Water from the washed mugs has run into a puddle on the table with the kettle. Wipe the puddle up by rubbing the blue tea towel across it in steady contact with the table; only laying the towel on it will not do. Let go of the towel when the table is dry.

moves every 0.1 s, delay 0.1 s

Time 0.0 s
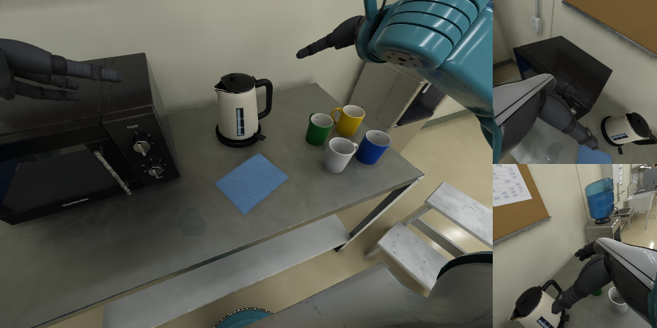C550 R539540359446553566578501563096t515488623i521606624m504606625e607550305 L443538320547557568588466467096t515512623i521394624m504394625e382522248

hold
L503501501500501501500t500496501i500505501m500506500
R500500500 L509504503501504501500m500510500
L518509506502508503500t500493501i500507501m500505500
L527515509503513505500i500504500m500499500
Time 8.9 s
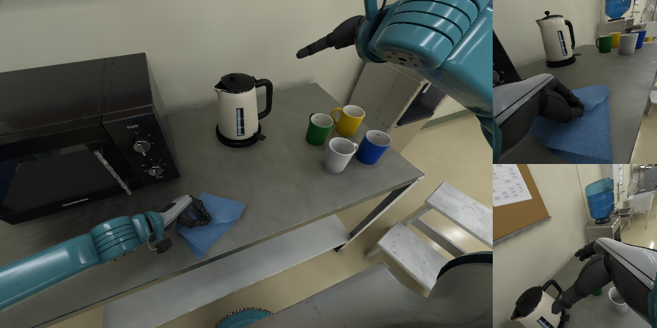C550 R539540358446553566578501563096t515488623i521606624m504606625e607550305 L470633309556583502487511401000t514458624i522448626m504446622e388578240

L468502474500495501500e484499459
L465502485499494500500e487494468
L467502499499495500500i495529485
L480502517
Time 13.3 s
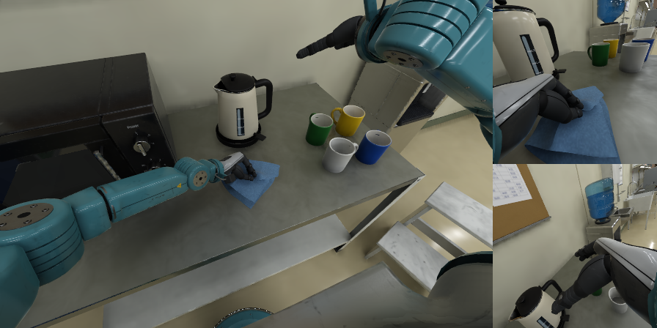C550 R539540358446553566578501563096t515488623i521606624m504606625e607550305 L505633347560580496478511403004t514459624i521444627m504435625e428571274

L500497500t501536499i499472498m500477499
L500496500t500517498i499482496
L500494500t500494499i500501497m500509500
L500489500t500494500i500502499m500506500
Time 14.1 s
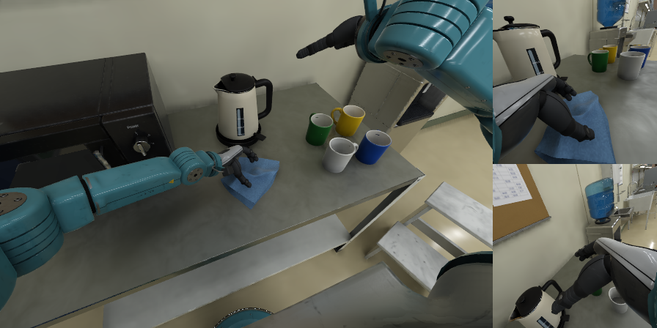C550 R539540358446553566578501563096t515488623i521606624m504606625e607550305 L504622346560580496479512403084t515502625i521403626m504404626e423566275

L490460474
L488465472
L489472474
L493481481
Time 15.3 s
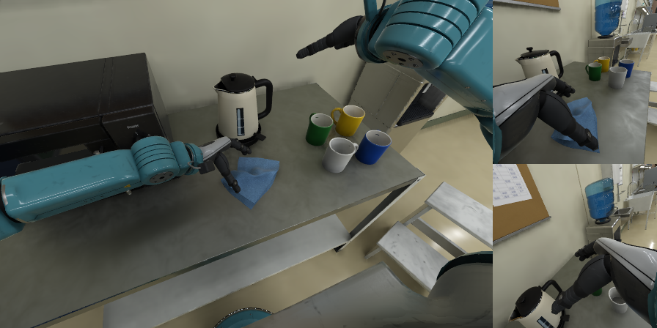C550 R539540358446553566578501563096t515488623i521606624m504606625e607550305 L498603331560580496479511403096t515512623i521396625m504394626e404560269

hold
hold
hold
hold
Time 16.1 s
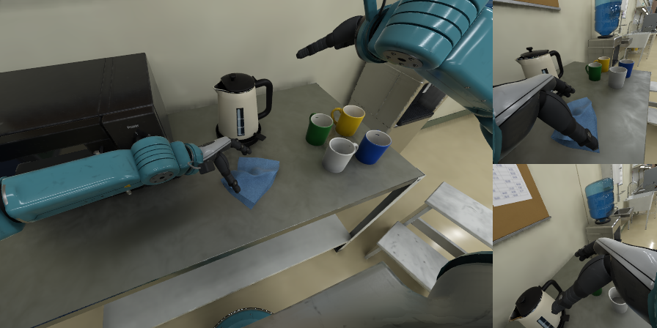C550 R539540358446553566578501563096t515488623i521606624m504606625e607550305 L498603331560580496478511403096t515512623i521396625m504394626e404559269

hold
hold
hold
hold
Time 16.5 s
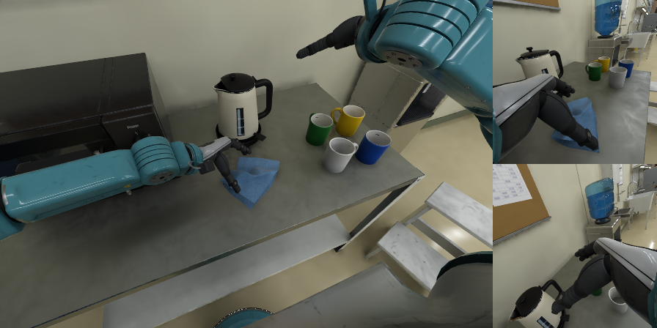C550 R539540358446553566578501563096t515488623i521606624m504606625e607550305 L498603331560580496478511403096t515512623i521396625m504394626e404560269

hold
hold
hold
hold
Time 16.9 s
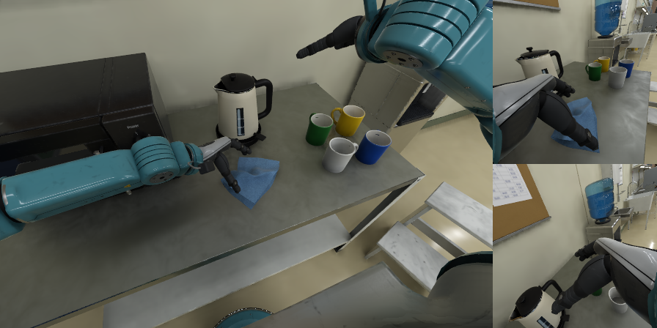C550 R539540358446553566578501563096t515488623i521606624m504606625e607550305 L498603331560580496479511403096t515512623i521396625m504394626e404560269

hold
hold
hold
hold
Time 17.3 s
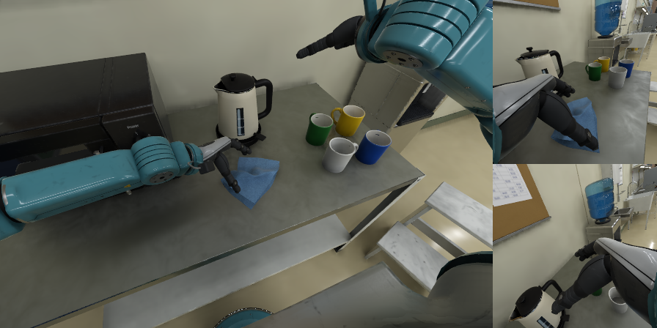C550 R539540358446553566578501563096t515488623i521606624m504606625e607550305 L498603331560580496479511403096t515512623i521396625m504394626e404560269

hold
hold
hold
hold
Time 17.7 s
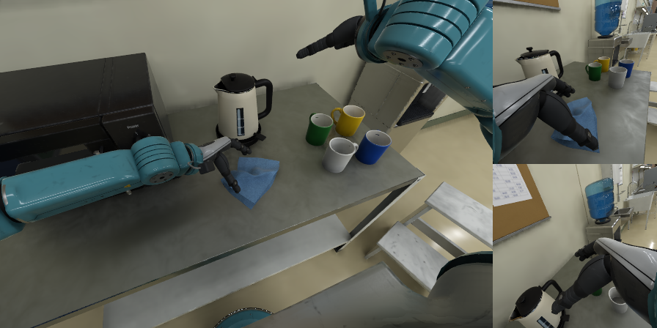C550 R539540358446553566578501563096t515488623i521606624m504606625e607550305 L498603331560580496479511403096t515512623i521396625m504394626e404560269

hold
hold
hold
hold
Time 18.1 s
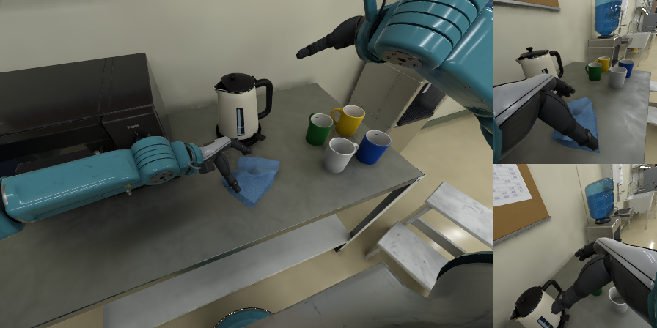C550 R539540358446553566578501563096t515488623i521606624m504606625e607550305 L498603331560580496479511403096t515512623i521396625m504394626e404560269

hold
hold
hold
hold
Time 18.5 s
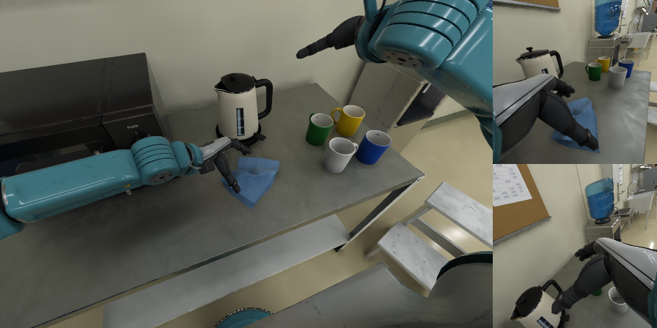C550 R539540358446553566578501563096t515488623i521606624m504606625e607550305 L498603331560580496479511403096t515512623i521396625m504394626e404560269

done
